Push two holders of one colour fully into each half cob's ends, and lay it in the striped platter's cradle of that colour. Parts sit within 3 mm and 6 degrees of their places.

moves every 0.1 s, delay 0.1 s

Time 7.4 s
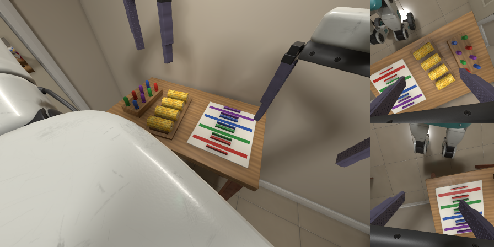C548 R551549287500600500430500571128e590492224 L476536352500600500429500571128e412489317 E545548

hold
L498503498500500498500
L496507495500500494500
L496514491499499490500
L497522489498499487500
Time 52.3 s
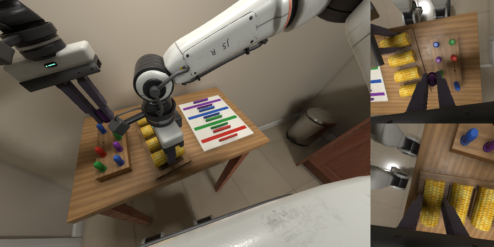C548 R486593301498600500452500588042e554497310 L444565313513599501408513463018e388501254 E484549

R506479504498504512500
R507487504497505516500
R508493505497505517500
R510496506497505517500
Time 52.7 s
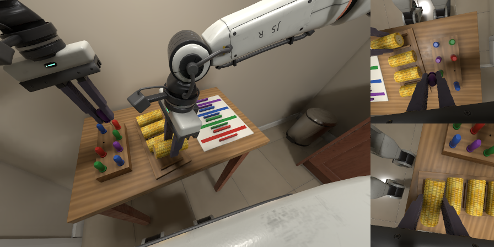C548 R488586303478598497459493591042e572497309 L444565313513599501408513463018e388501254 E484549

R510497506496505517500
R510497506495506517500e549523487
R510497506495505516500
R510497506495505516500
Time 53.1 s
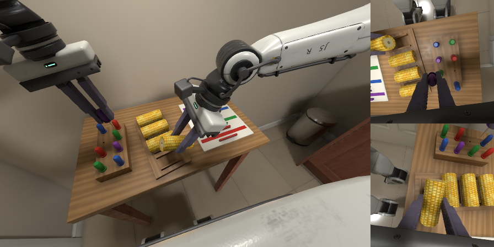C548 R493584305453588495469489594042e594506305 L444565313513599501408513463018e387501254 E484549

R510497506495505517500
R511497506495504517500
R511497506494504517500
R510497506494504517500
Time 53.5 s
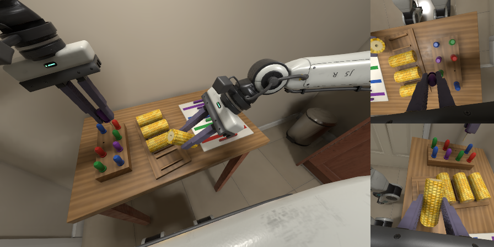C548 R498583308429570492479490597042e617524293 L444565313513599501408513463018e387501254 E484549

R511498506494503516500
R510500505493503516500
R507503504493503517500
R504507503494503516500
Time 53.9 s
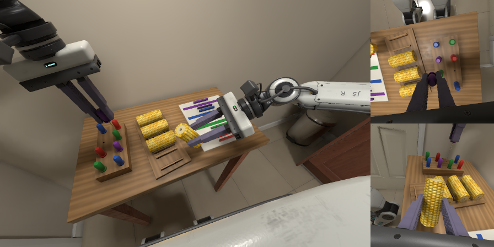C548 R502583310415552490485495599042e624532285 L444565313513599501408513463018e387501254 E484549

R502512502495502514500
R500515501496501511500
R499516500498501506500
R499514499
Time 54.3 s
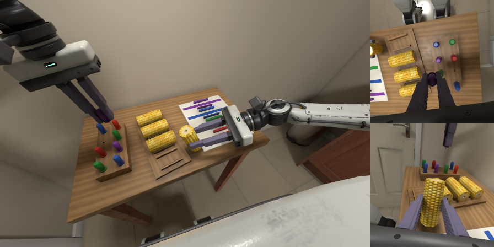C548 R502589311407535489489500599042e626538282 L444565313513599501408513463018e387501254 E484549

R499508499
R500503500
hold
hold
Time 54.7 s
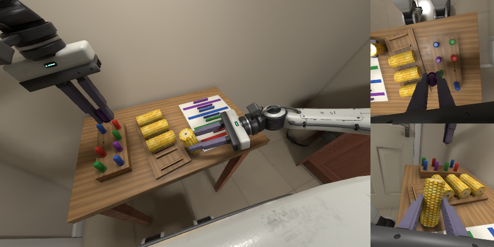C548 R502592311407534490489500599042e625540283 L444565313513599501408513463018e388501254 E484549

L505496500500500499500
L512492499500500498500
L523492498501500497500
L534496498501500496500
L543498498500500495500e514495512
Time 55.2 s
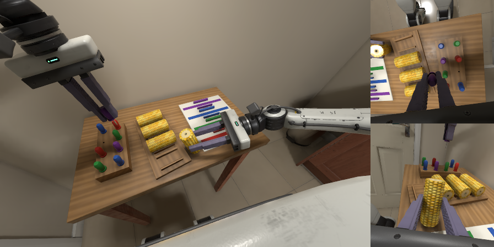C548 R502592311407534490489500599042e625540283 L449562312516599502408515463018e389500255 E484549

L548499497500500494500e516495513
L550500497501500493500e516497514
L550500497501500493500e517498514
L549500498501500493500e518498514
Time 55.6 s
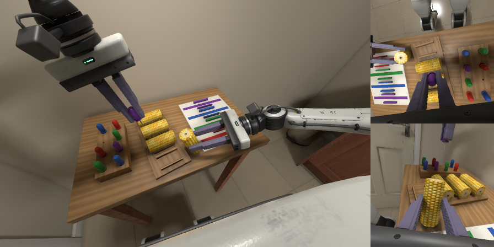C548 R502592311407535490489500599042e625540283 L472562311525597503410524464018e398498263 E484549

L547501498501500494500
L539504498501500495500
L530507499501500496500
L518509499
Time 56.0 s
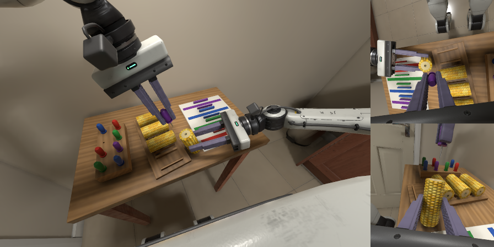C548 R502592311407534490489500599042e625540283 L491563310532595504412532464018e406499268 E484549

L510510500500500499500
hold
L501502500
hold
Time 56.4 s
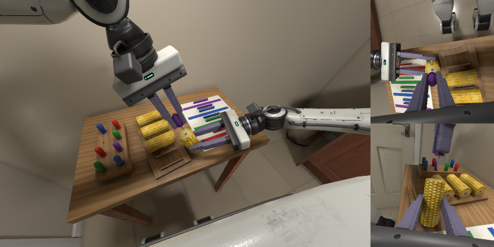C548 R502592311407534490489500599042e625540283 L495566310534594504413533464018e407500270 E484549

hold
L501506501500500500491
L503513501500500500491
L505517501500500500491
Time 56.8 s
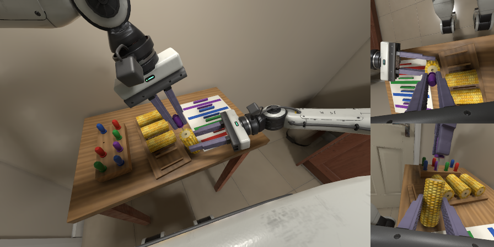C548 R502592311407535490489500599042e625540283 L496568310534594504413533464018e407500270 E484549

L506517500e505503504
L506516500e505502504
L505514501
L505514501
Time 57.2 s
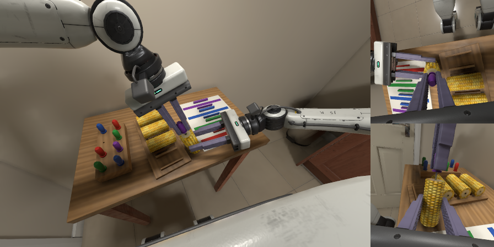C548 R503592311407535490489500599042e625540283 L498575311534594504413533464017e410502273 E484549

L505515500
L505517500
L504520500
R498499499500499501500 L503515500
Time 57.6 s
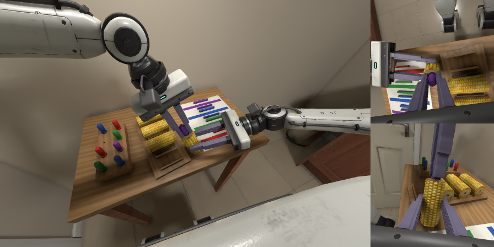C548 R503592311407535490489500599042e625540283 L500578311535594504413534464018e410503274 E484549

L501512500
L500509500
L498505500
L497501499
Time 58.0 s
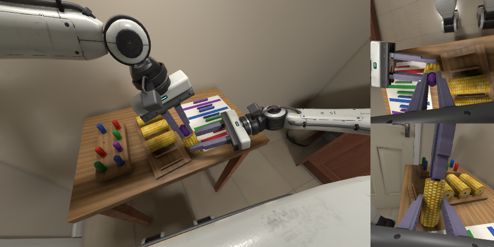C548 R503592311407534490489500599042e625540283 L500578311535594504413534464017e411504274 E484549

L496498499
L497497500
hold
hold
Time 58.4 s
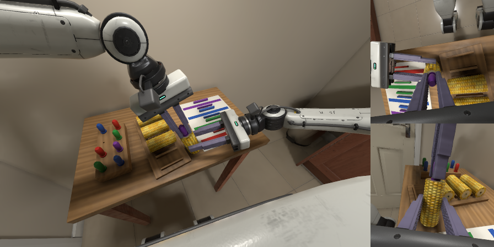C548 R502592311407534489489500599042e625540283 L499578311534594504413533464017e410504274 E484549

hold
L499499500500500500517
hold
hold
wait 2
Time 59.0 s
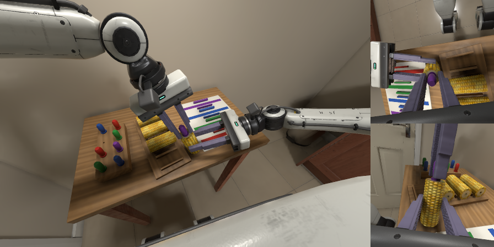C548 R502592311407534489489500599042e625540283 L499578311534594504413533464035e410504274 E484549

hold
L499496500
L496488500
L490478499500500501500e495489491
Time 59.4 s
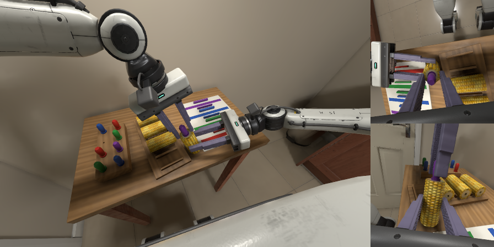C548 R502592311407534489489500599042e625540283 L498576311534594504413533464034e410503273 E484549

R500500500 L484469498500500502500e494484487
L473475497500500505500
L458493496499500508500
L448509496498500510500
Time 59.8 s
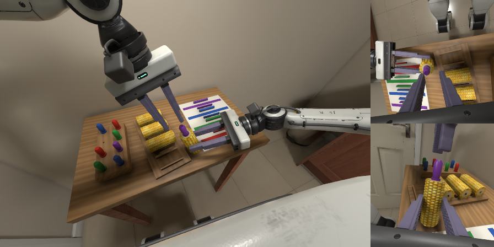C548 R502592311407534489489500599042e625540283 L486566309527596504411527464034e404498267 E484549

L446516496498500511500e480501486
R500495500 L446519496499500511500e482501486
R499487500 L447519496499500511500e481503486
R495479499 L448518496498500510500e484504488
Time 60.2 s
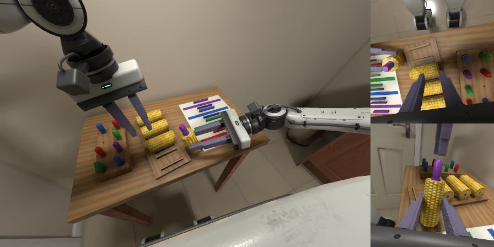C548 R502590311407534489489500599042e625540283 L465573308514599502408514463034e397499262 E484549

R489472498 L452516497498500510500
R485472498 L461513497499500508500
R484479498 L473509498500500505500
R488488499 L484506499500500503500
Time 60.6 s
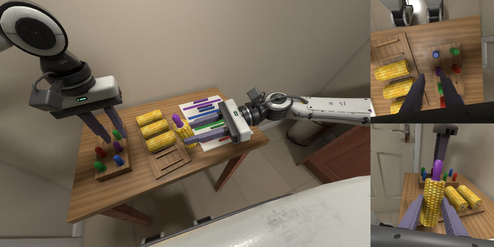C548 R496579310407534489489500599042e624537285 L445580307501600500407501463034e389502256 E484549

R495495499
L499500500
R500500500
L500500500
R500500500494502499500e500496502 L500505500
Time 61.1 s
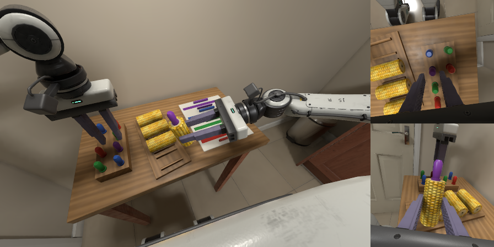C548 R495577310407534489489500599042e624536285 L444580307500600500407500463034e389502256 E484549

R500500500484506498500 L500512500
R500499500472510497500 L500520500
R500500500461514496500 L500527500
R500500501454517495500 L500526500e501507505
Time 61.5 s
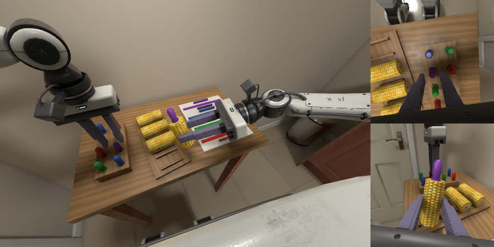C548 R495578310407534489497523597042e623535286 L443585307500600500407500463034e389504257 E484549

R500499500450518494500e498490502 L500520500
R500499500449519494500 L501512500500500500465
R500500500449519494500
R500500499449519494500
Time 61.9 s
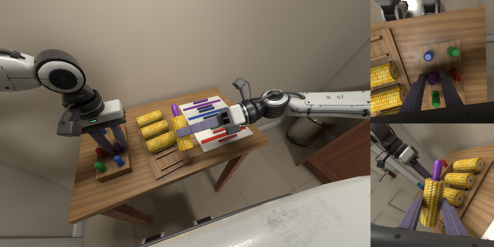C548 R495579310407534490526585545042e623532287 L444596306500600500407500463034e389507260 E484549

R500499500449519494500e498497501
R500500500448519494500e501501499
R500500500448519494500 L499500500
R500499500449518495500e499500501 L500495500
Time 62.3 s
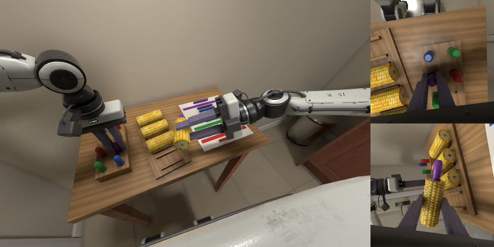C548 R495578310407534490536590474042e622530287 L444594306500600500407500463018e389507259 E484549

R500499500449518495500e500503500 L500487500
R501500500451518494500 L500477500
R501500500456516495500e501500499 L500468500500500499500
R500500500468512496500 L501458500501500497500
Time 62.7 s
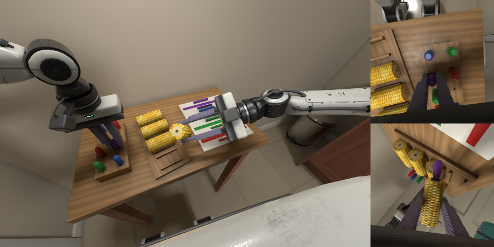C548 R495577310407534489523534409042e622530287 L444587306500600500407500463017e389503257 E484549

R500502500483506498500 L502450500501500494500
R499504499492503499500 L506447500500500492500
R500507500493503499500 L512448501500500491500e501487490
R501507500493502499500 L526459502501500492500e508487499
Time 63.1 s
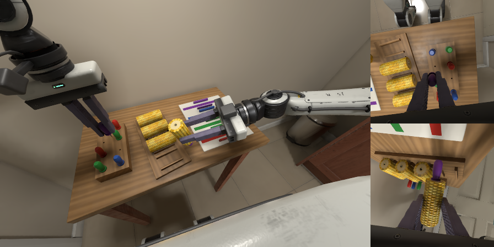C548 R495579310407534489515510402042e622530288 L445568307508600501407508463017e387500252 E484549

R501506500494502500500 L543476503501500492500e515490510
R500507500496502500500 L555491504501500491500e519494517
R500507500 L558496504501500491500e520496519
R500506500 L556498503501500491500e520498519
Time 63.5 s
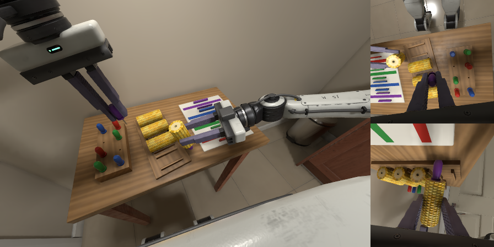C548 R495582310407534490511500401042e621531288 L465556308522598503409521464017e395494257 E484549

L552500503501500491500e519500517
L543503503501500493500e516502515
L529506502501500495500e510503511
L516507501e505502506
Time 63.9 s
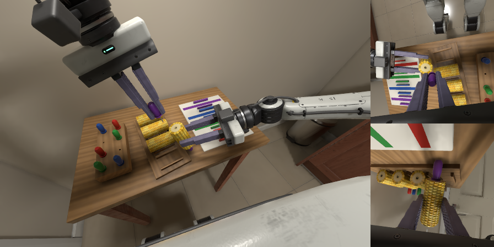C548 R495583310407534490511500401042e621531289 L484556309531595503412530464017e402494263 E484549

hold
L501501500500500499500
hold
hold
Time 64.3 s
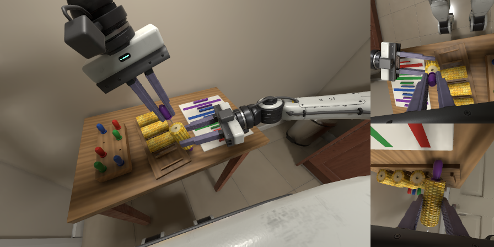C548 R495583310407534490511500401042e621531289 L488558309534594504413533464017e403495264 E484549

L501506500
L503513501
L505517501
L506517501
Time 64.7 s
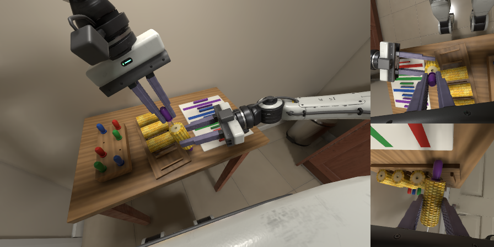C548 R495583310407534490511501401042e621531289 L489561310534594504413533464017e403496265 E484549

L506516501
L505515500
L505514500
L505514500
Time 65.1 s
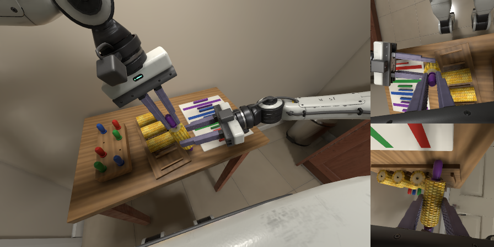C548 R495584310407534490511500401042e621531289 L491568310534594504413534464017e404499268 E484549

L506516500e506502505
L506517501
L504512500
hold
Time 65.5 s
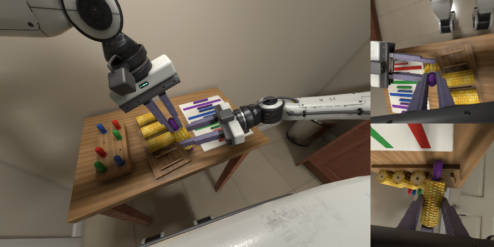C548 R495584311407534490511501401042e621531289 L492570310535594504413534464017e405499269 E484549

L502508500
L500505500
L499501499
L498497499
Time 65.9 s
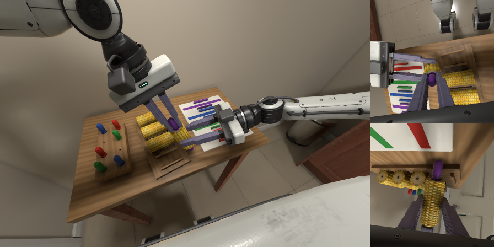C548 R495584310407535490511500401042e621531289 L492570310535594504413534464017e405499268 E484549

hold
hold
hold
L499499500500500500517
hold
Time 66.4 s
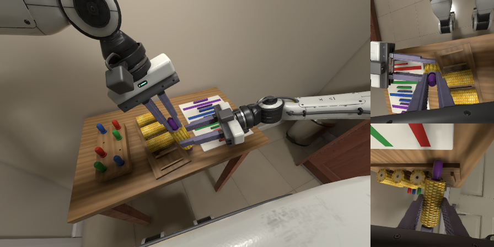C548 R495583310407534490511500401042e621531289 L492570310534594504413533464017e405499268 E484549

hold
hold
L500498500
L498493500
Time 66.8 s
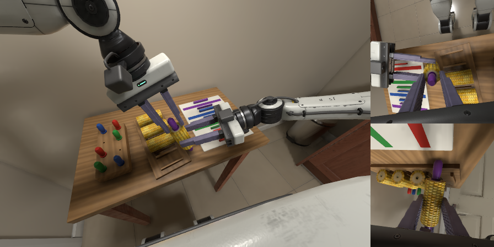C548 R495583310407534490511500401042e621531289 L492569310534594504413533464034e405499268 E484549

L495485499
L489475499500500501500
L482470500500500502500e496488488
L470482504499500504500
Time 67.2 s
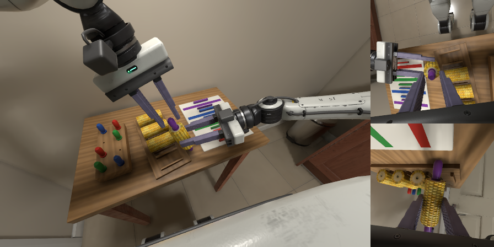C548 R495583310407534490511501401042e621531289 L488561310533594504413533464034e403497266 E484549

R500499500 L458499508499500506500
R502497506500500498500 L452512512499500508500
R504494512500499496500e499495501 L451518512499500508500e487507494
R506493518502498492500e496491504 L452520512499500508500e488507494
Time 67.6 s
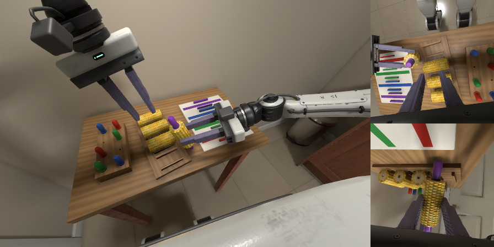C548 R496582312407536489511500401042e621530289 L470561313525597503410524464034e398497262 E484549

R507495521503497488500e492485508 L452520512499500508500e489508495
R509496526504497485500e489483511 L452520512499500508500e490508496
R511498529504497483500e487484513 L452519513499500508500e491508497
R512499530505497483500 L452519512499500508500e491509497
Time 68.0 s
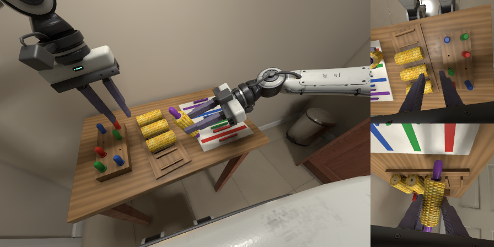C548 R499580322417554488516502401042e618525292 L449570319514599501408513463034e393501259 E484549

R512501530505497483500 L453519512500500507500e492508497
R512502530504497483500 L456517511500500507500
R512503531504497483500 L461515510500500506500
R512503531505497483500 L471511508500500505500
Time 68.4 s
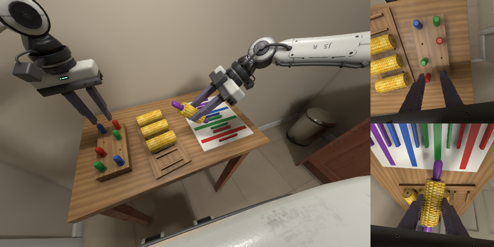C548 R505581335434574488522504403042e609516299 L429578324504600500407503464034e390505258 E484549

R512503531505497483500e473485514 L481507505
R513503530505497483500e472491515 L491503502
R513504530504497483500
R513503531504497483500 L500500500
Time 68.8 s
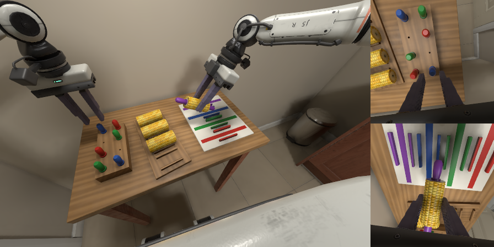C548 R510582349456589491528504404042e597509305 L422580326501600500407501463034e388507258 E484549

R513504531505497483500
R513504531505497483500
R513504531505497484500e468503512
R513505529505497485500e470506511
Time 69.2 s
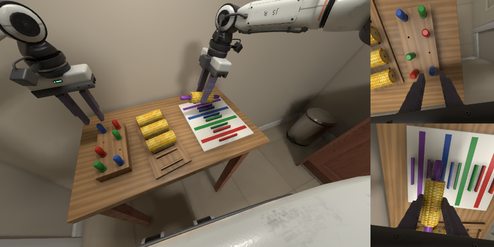C548 R517584364484599496534501406042e578507312 L422580326500600500407500464034e388507258 E484549

R511505526504498486500e470505509
R509503522503498490500e475504506
R506503517502499495500
R504502510501500498500
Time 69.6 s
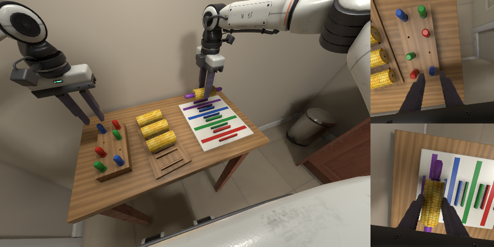C548 R521586374499600499537500407042e567509315 L422580326500600500407500464034e388507258 E484549

hold
hold
R499499500501500500500
R500499500
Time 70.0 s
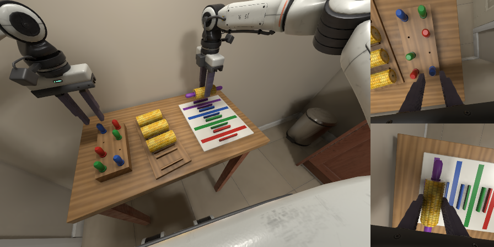C548 R521587375500600500537500407042e567509316 L422580326500600500407500464034e388507258 E484549

hold
R500500500
R500505500
R500512500
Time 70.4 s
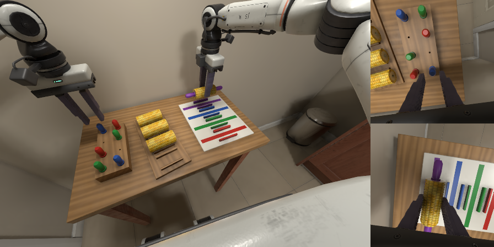C548 R521587375500600500537500407042e567509316 L422580326500600500407500464034e388507258 E484549

R500519500
R500522500
R500519500e502514505
R500513500e503513504
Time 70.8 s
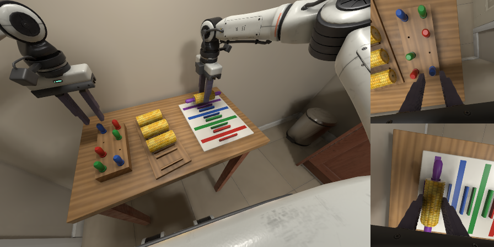C548 R521595375500600500537500407042e567512317 L422580326500600500407500464034e388507258 E484549

R500510500
R499508500500500500512
R499504500
hold
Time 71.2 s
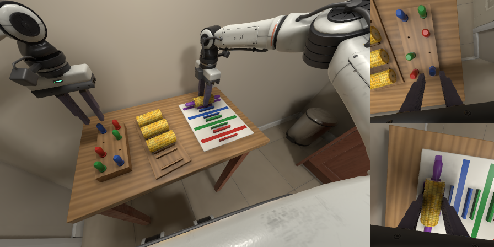C548 R521600375500600500537500407042e568517318 L422580326500600500407500464034e388507258 E484549

hold
R500500500
hold
R500499500
R500492500
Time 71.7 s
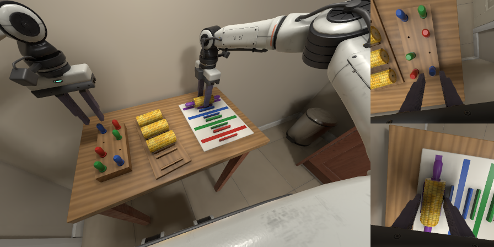C548 R521600375500600500537500407054e568517318 L422580326500600500407500464034e388507258 E484549

R500482499
R499468498500499500503
R496461494
R485469480500498500500
